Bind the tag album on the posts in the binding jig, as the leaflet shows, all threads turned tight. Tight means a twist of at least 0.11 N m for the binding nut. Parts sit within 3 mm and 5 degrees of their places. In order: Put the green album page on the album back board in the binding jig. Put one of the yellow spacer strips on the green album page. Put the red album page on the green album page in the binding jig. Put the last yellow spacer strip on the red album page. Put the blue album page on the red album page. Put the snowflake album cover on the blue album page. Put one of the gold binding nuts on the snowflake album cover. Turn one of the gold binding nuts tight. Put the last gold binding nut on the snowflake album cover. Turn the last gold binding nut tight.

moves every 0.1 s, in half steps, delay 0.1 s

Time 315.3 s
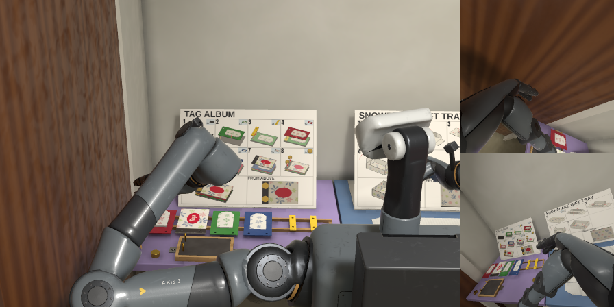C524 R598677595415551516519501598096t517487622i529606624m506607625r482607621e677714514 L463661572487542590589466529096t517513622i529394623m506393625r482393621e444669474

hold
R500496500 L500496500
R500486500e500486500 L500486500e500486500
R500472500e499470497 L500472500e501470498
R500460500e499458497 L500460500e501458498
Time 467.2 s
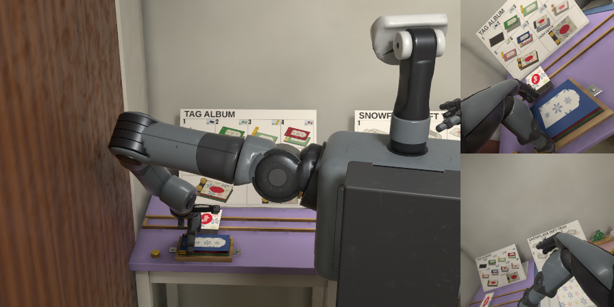C524 R626642607421551533539501592096t517487622i529606623m506607625r482607621e687680512 L473737627499600502495502400088t517505624i528401625m506401624r487459567e454625545

L501500503
L501500503
hold
hold
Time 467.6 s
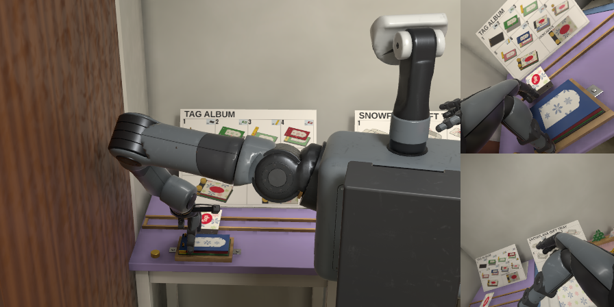C524 R626642607421551533539501592096t517487622i529606623m506607625r482607621e687680512 L473737628499600502495502400089t517506624i528401625m506401624r487459567e454626545

hold
L499478502500498500500t500502500i500497500m500497500
L502460504498494499500t500503500
L509464518498478499500i500498500e503482502
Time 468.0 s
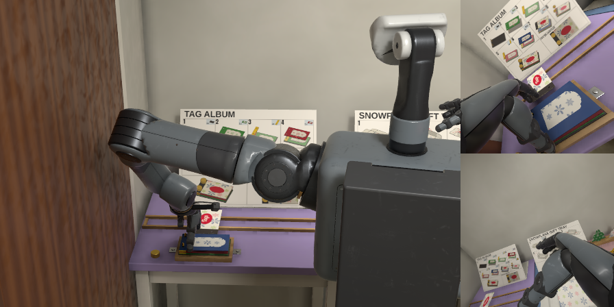C524 R626642608421551533539501592096t517487622i529606623m506607625r482607621e687680512 L473732628499600501497501400093t516508623i529398625m506399625r487459567e455621546

L512478532500462500500e493532495
L507488546502448501500e488570489
L507494551500440500500
L508498549500436500500
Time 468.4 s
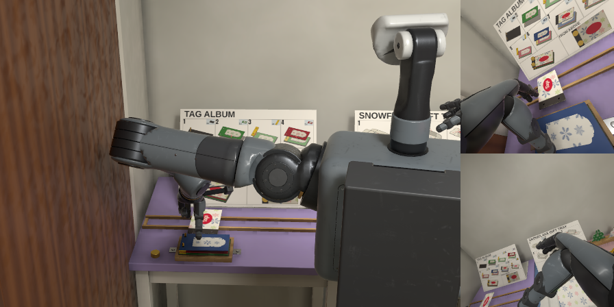C524 R626642607421551533539501592096t517487622i529606623m506607625r482607621e687680512 L475729637499600501532501405094t516509623i529398625m506398625r487459567e453633545

L510500546500436500500
L512500542502436501500
L512500542502436501500
L511502544500438500500
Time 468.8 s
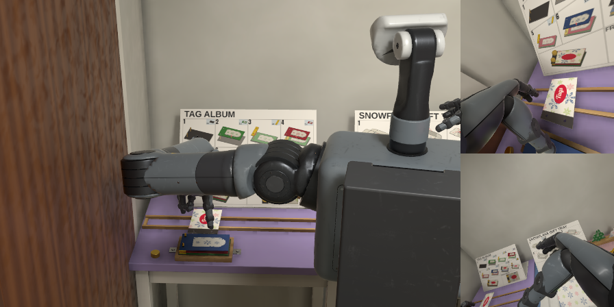C524 R626642607421551533539501592096t517487622i529606623m506607625r482607621e687680512 L477729647498600501572502431094t516509623i529398625m506398625r487459567e458652553

L511502544500438500500
L513502548499438502500
L515504549497440501500e567520587
L514510543500448500500e561498580
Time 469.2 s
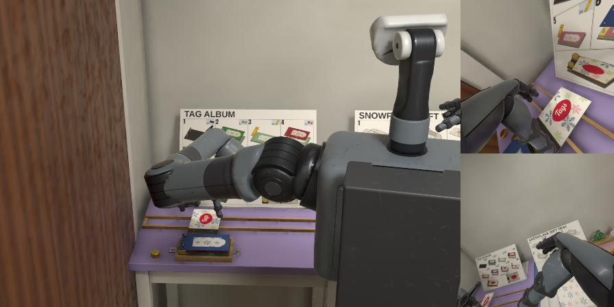C524 R626642607421551533539501592096t517487622i529606623m506607625r482607621e687680512 L479730657498600500596502470094t516509623i529398625m506398625r487459567e471661569

L511518534502458501500e554492566
L506528516500476500500e536496539
L501528506500490500500
L498518499
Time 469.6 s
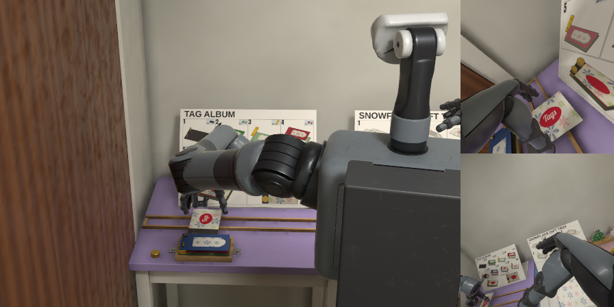C524 R626642608421551533539501592096t517487622i529606623m506607625r482607621e687679512 L481735661498600499600502491094t516509623i529398625m506398625r487459567e479660578

hold
hold
hold
L502500501e499490504
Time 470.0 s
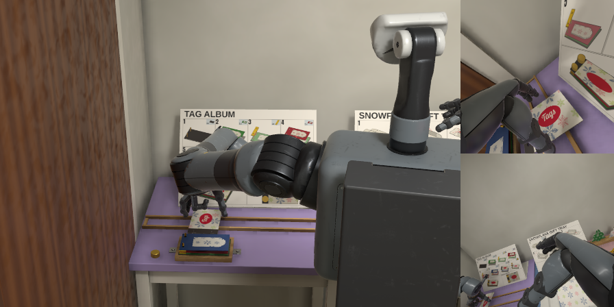C524 R626642607420551533539501592096t517487622i529606623m506607625r482607621e687679512 L481735661498600500600502491094t516509623i529398625m506398625r487459567e479661578

Le498476511
Le499468516
Le498466513
Le499466512
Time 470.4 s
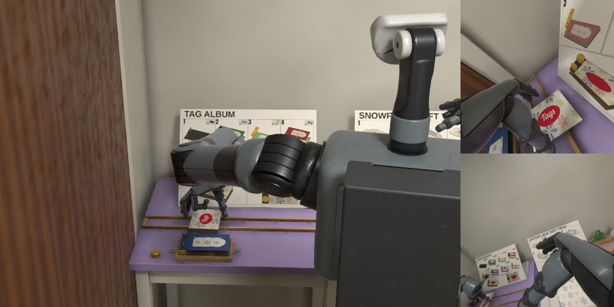C524 R626642608421551533539501592096t517487622i529606623m506607625r482607621e687680512 L481736661498600500600502491094t516509623i529398625m506398625r487459567e479655581

L500498500e503462517
Le504464515
Le505470513
Le509470516
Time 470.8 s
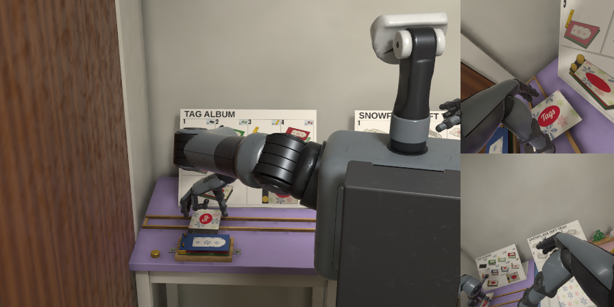C524 R626642608421551533539501592096t517487622i529606623m506607625r482607621e687680512 L481736661498600500600502491094t516509623i529398625m506398625r487459567e480647584

Le508468513
hold
hold
hold
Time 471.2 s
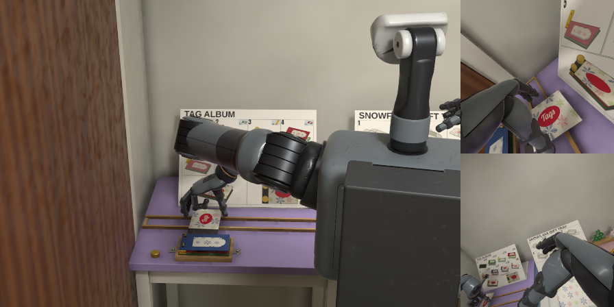C524 R626642607421551533539501592096t517487622i529606623m506607625r482607621e687680512 L481735661498600500600502491094t516509623i529398625m506398625r487459567e481644586

L498508499
L498514499
L501518498
L501518498
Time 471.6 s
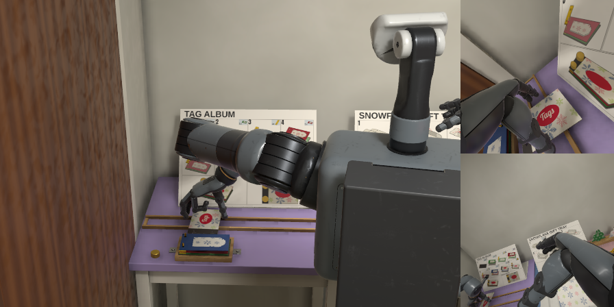C524 R626642607421551533539501592096t517487622i529606623m506607625r482607621e687679512 L481738661498600499600502491094t516509623i529398625m506398625r487459567e482645586

L498516499
L500514500
L500512500
L500508500
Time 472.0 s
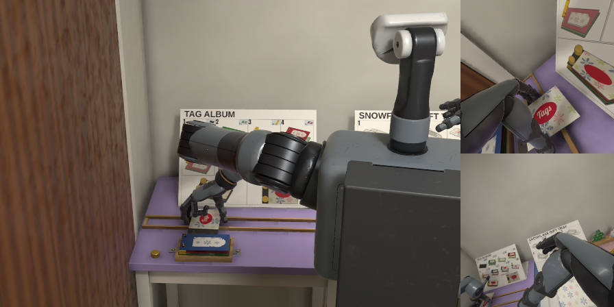C524 R626642607421551533539501592096t517487622i529606623m506607625r482607621e687679512 L481741661498600499600502491094t516509623i529398625m506398625r487459567e483647587

L500504500
hold
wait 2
Lt500492500i499506500m500506500
Lt500487500i499512500m500511500
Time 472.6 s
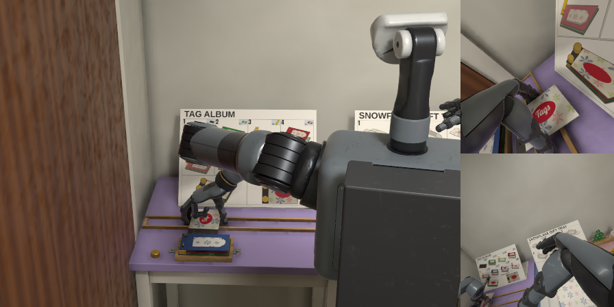C524 R626642607421551533539501592096t517487622i529606623m506607625r482607621e687679512 L481742661498600499600502491092t517508623i529399625m506399625r487459567e483647587

Lt500496501i500501500m500501500
Lt500494501i500502500m500502500r500500498
Lt501491502r500500497
Lt501492501i500504501m500503500
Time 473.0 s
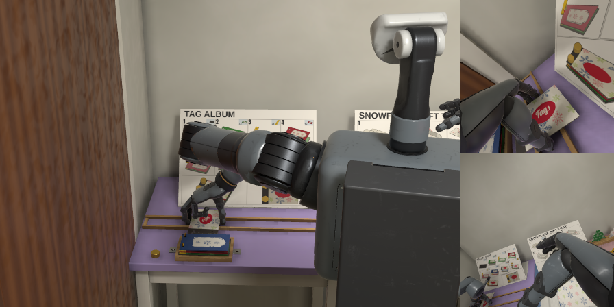C524 R626642607421551533539501592096t517487622i529606623m506607625r482607621e687679512 L481742661498600499600502491082t516502624i528403625m506403624r487459565e483647587

Lt500493501m500504500r500500497
Li500504501r500500497
hold
Lr500500497
hold
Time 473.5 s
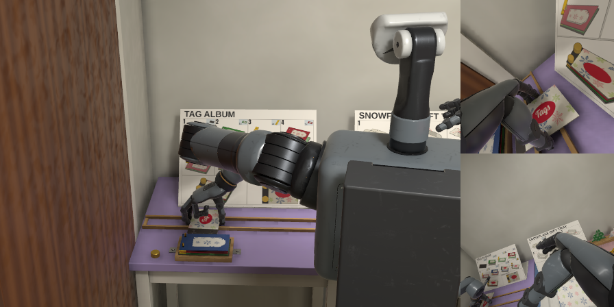C524 R626642608421551533539501592096t517487622i529606623m506607625r482607621e687679512 L481742661498600499600502491082t516501624i528404625m506403624r487459560e483647587

hold
L500478500500502500500t500491501i500505501m500505501r500499497
L499458497500508500500t500490501
L498448492502524501500
L501454481500540500500t501490501m500505500r500499499
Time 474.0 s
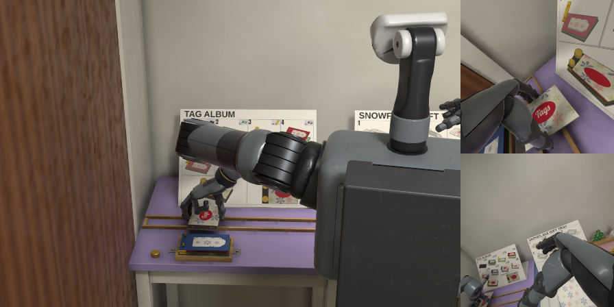C524 R626643608420551533539501592096t517487622i529606623m506607625r482607621e687680512 L481736661498600500599502486081t516501624i528404625m506404625r487458557e478642584

L501468467500552500500
L502484455500558500500
L501494452500562500500
L501498452498562499500
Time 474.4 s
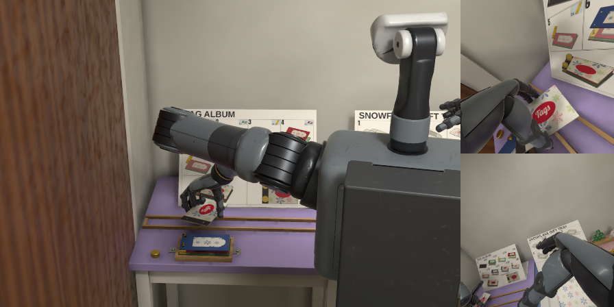C524 R626642607420551533539501592096t517487622i529606623m506607625r482607621e687680512 L481730653498600501586503448081t516501624i528404625m506404625r486458557e467632573

L502500455498562499500
L502500455500562500500
L502500455501562498500
L501500452498564499500
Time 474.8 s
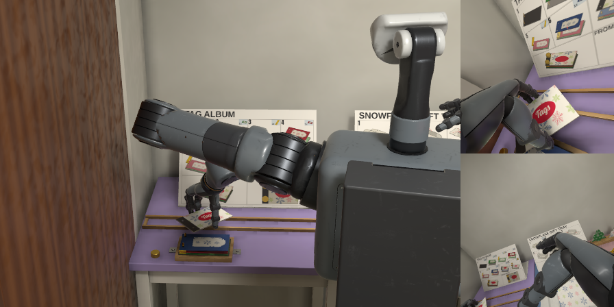C524 R626642608420551533539501592096t517487622i529606623m506607625r482607621e687680512 L481730643498600501553502415081t516501624i528404625m506404625r486458557e460623561

L499500451498562499500
L499500451501560498500
L499500451501552498500
L502502455500542500500
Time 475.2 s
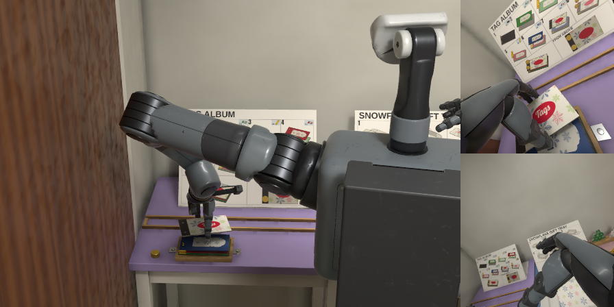C524 R626642607420551533539501592096t517487622i529606623m506607625r482607621e687680512 L482730632500600501509501400081t516501624i528404625m506404625r486458557e458617552

L501508467500524500500
L500514478498510499500
L501512488
hold
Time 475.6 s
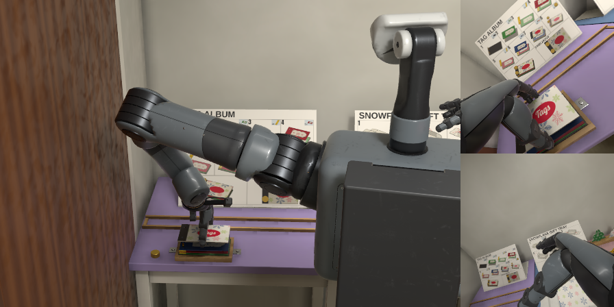C524 R626642607420551533539501592096t517487622i529606623m506607625r482607621e687680512 L482732626500600501493501400081t516501624i528404625m506404625r486458557e457616551

hold
hold
L500502500500498500500
L503506499500496500500
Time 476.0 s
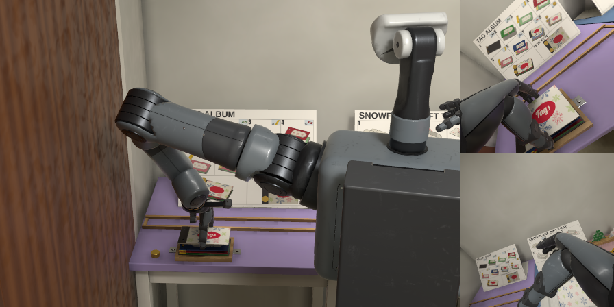C524 R626642607421551533539501592096t517487622i529606623m506607625r482607621e687679512 L482732626500600501494501400081t516501624i528404625m506404625r486458557e457616551

L503508499
L500508500
L498506499
L500506500
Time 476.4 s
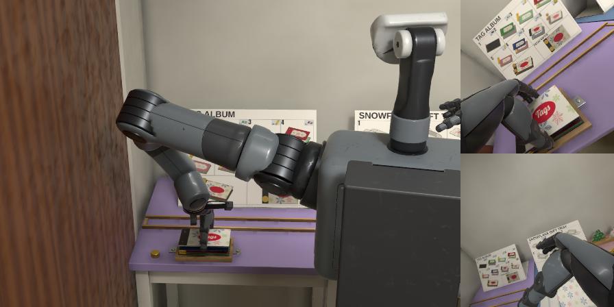C524 R626642608421551533539501592096t517487622i529606623m506607625r482607621e687679512 L482734626500600501495501400081t516501624i528404625m506404625r486458557e457617552

L500506500
L500506500
hold
hold
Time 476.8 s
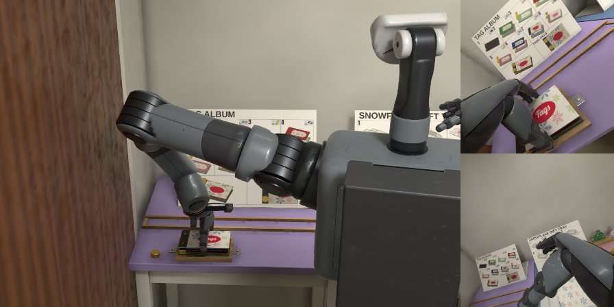C524 R626642607421551533539501592096t517487622i529606623m506607625r482607621e687679512 L482735626500600501495501400081t516501624i528404625m506404625r486458557e457618552

L500500500
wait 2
L500504500
L500506500
L500506500
L500506500
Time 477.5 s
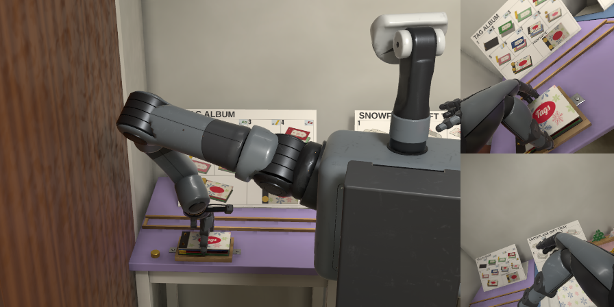C524 R626642608421551533539501592096t517487622i529606623m506607625r482607621e687679512 L482736626500600501495501400081t516501624i528404625m506404625r486458557e457618553

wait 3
Lt500495500i500502500m500502500
Lt500501500i500501500m500501500
Li500499500m500499500
Lt500501500i500498500m500498500
Lt500501500i500497500m500497500
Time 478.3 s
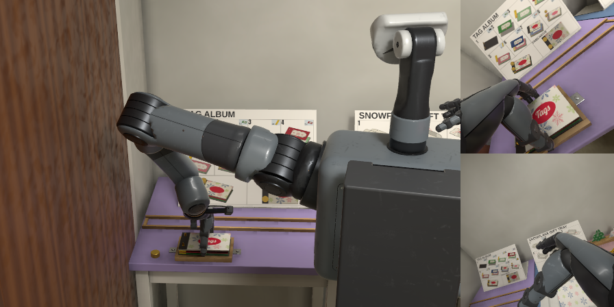C524 R626642607421551533539501592096t517487622i529606623m506607625r482607621e687679512 L482737626500600501495501400086t516503624i528401625m506401625r486458557e457619553

Lt500502500i500497500m500497500
Li500499500
Lt500502500m500498500r500501504
Lt501502500i500499500r500502506
Lt501502500r500502508
hold
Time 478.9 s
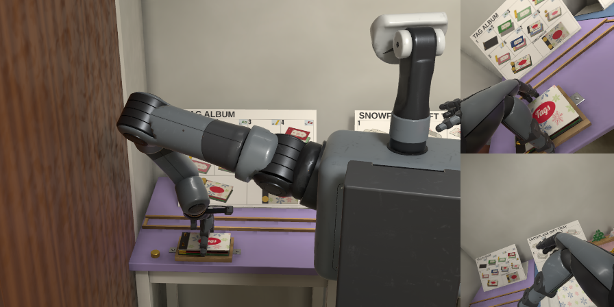C524 R626642607421551533539501592096t517487622i529606623m506607625r482607621e687679512 L482737626500600501495501400091t516507624i529399625m506399625r487459561e457619553

Lt500501500r500500504
hold
L501488498t500495500i500505500m500505500
L501470498t500490500i499510500m500510500r500500501
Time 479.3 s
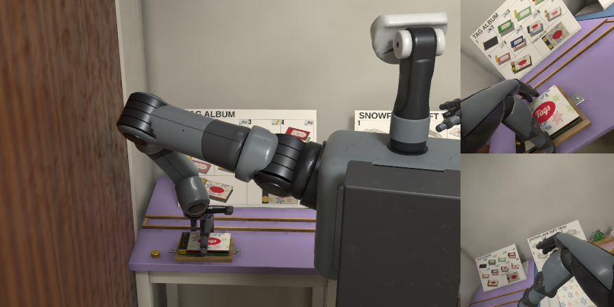C524 R626642608421551533539501592096t517487622i529606623m506607625r482607621e687680512 L482737626500600501495501400093t517508623i529399625m506399625r487460566e457618553

L519460501t500490500i499510499m500511499
L552466502500498500500i499509499m500511499
L583480503t500495499i499510500m500512500
L603494505500498500500t500490499i499513500m500512500
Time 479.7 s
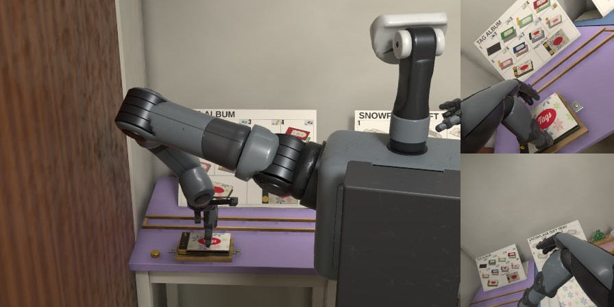C524 R626642607421551533539501592096t517487622i529606623m506607625r482607621e687679512 L489730626500600501496501400069t517497624i527411624m506412624r487460567e458616552

L614498507500496500500t500489500i499512500m500511500e510528543
L619500506498496499500t500489500i500505500m500505500e516532555
L618500505498496499500t500500501m500501500
L619500503t500497500i500502500m500502500r500500499
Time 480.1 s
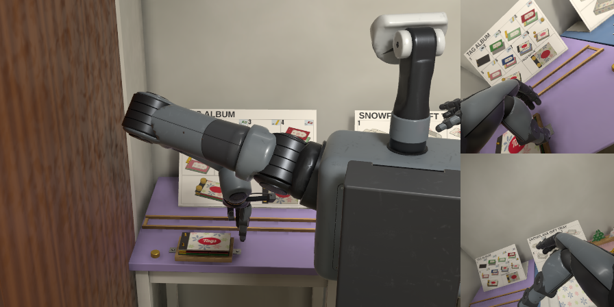C524 R626642608421551533539501592096t517487622i529606623m506607625r482607621e687680512 L514729627501600500498500400046t517486624i526423625m506423624r487460567e461623563

L618500505500496500500t500500499i500502500r500501500
L618500505t500496499m500502500r500500501
L618500505500498500500i500501500r500500501
L618500505499496502500t500494500i500503500m500503500r500499499
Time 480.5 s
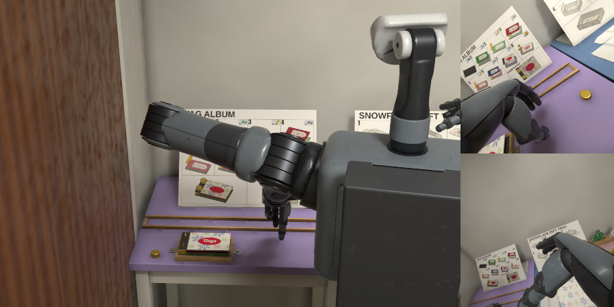C524 R626642607421551533539501592096t517487622i529606623m506607625r482607621e687680512 L539729628501600500501500400043t517484623i526425625m506425624r487460567e470634577

L603504505t500499500i500501500m500500501r500500499
L581514505t500496500i500502500m500502500r500500499
L552524502t500501500i500499500m500498500
L522530500501500498500r500500501
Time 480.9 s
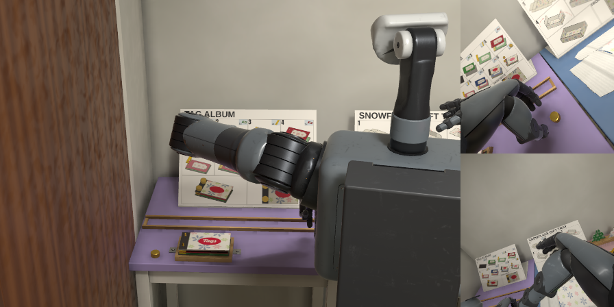C524 R626643608421551533539501592096t517487622i529606623m506607625r482607621e687680512 L560731629500600500503500400038t517481623i526427625m506426625r487460566e482644587

L503526499t500501500
Li500499500
hold
hold
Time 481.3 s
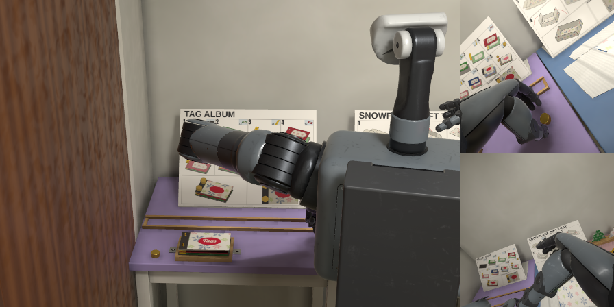C524 R626642608421551533539501592096t517487622i529606623m506607625r482607621e687680512 L561735629500600500503500400040t517482623i526425625m506425625r487460567e483646587

L501508498t500498500i500502500m500502500
L498518499t500497500r500500499
L497522501t500498500m500502500
L499520502t500497500i500501500
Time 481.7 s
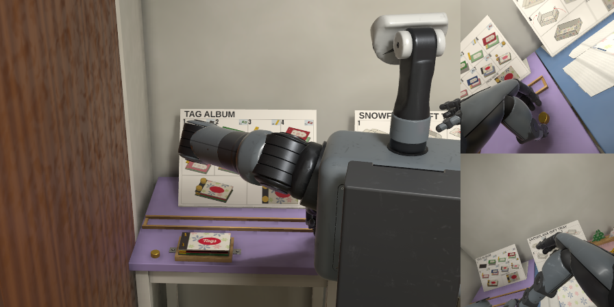C524 R626642607420551533539501592096t517487622i529606623m506607625r482607621e687680512 L561738628501600500503500400037t517480623i526427625m506426625r487460567e483647587

L500518500t500500501
L500518500r500500501
L500514500t500501500
L498510499
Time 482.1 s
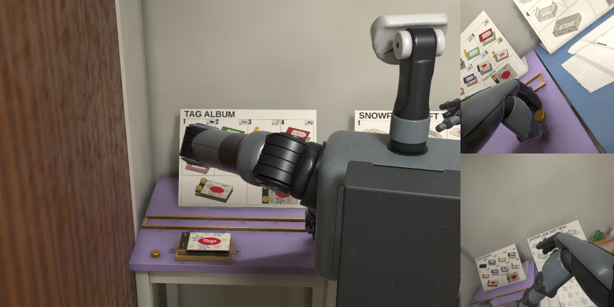C524 R626642607420551533539501592096t517487622i529606623m506607625r482607621e687680512 L561742629500600500503500400036t517480624i526427625m506427625r487460567e484649587

L498506499
hold
hold
L501502498t500498500i500503500m500503500
L502498497t500492500i499508500m500508500
